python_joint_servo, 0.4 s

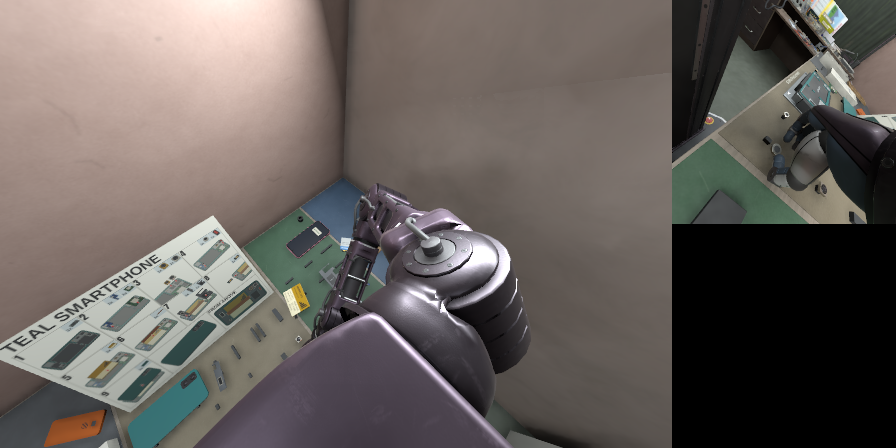R joints 47 37 -128 118 -1 -31 32, 150 -25 5, 0 0 -100, -9 100 0, 11, tips 15 22 90, 14 56 92, 5 36 61, -9 34 54, -19 33 47. Torso joints 801. Base. Camera 101 -51 707, 40 -38 -84, -69 -72 0
arm.servo_j([0.816, 0.649, -2.242, 2.060, -0.016, -0.535, 0.567])
arm.gripper.move(0.011)
arm.move_thumb(0.015, 0.022, 0.090)
arm.move_index(0.014, 0.056, 0.092)
arm.move_middle(0.005, 0.036, 0.061)
arm.move_ring(-0.009, 0.034, 0.054)
arm.move_little(-0.019, 0.033, 0.047)
torso.move(0.801)
base.move(0.000, 0.000, 0.000)

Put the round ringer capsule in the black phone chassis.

arm.servo_j([0.805, 0.650, -2.240, 2.049, -0.024, -0.529, 0.567])
arm.move_middle(0.005, 0.036, 0.062)
arm.move_ring(-0.009, 0.034, 0.055)
arm.move_little(-0.018, 0.033, 0.050)
